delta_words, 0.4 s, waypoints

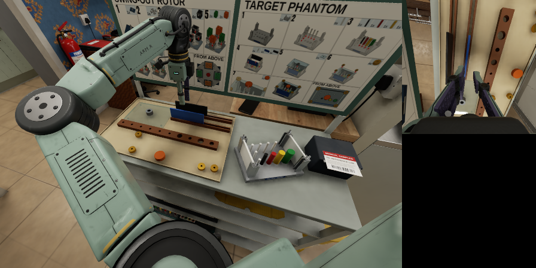R -70 346 513, 0 100 -1, -17 -1 -98, 18. Base. Head -23 47. Camera 1347, 0 73 68, 100 0 0

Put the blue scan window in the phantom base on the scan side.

R left 15 down 33 away 14 cw 7 B500500500
